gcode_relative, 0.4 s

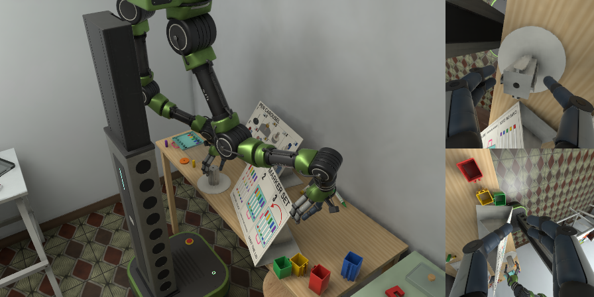R 190 -663 317, -38 23 -90, -92 3 40, 24, tips 0 -21 145, 12 20 146, -12 20 146. L 250 -25 82, -27 -4 -96, 95 17 -27, 80, tips 0 49 145, 12 -48 146, -12 -48 147. Base. Camera -471 -1254 1169, 44 70 -56, 83 -55 -3

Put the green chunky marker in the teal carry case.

T1 G91 G1 X0.0 Y0.0 Z0.0 A0.0 B0.0 C0.0 S24.2
T2 G91 G1 X0.0 Y0.0 Z0.0 A0.0 B0.0 C0.0 S70.4
T2 M100 (thumb) 0.0 -4.5 0.1
T2 M100 (index) 0.0 5.6 0.0
T2 M100 (middle) 0.0 4.9 0.2
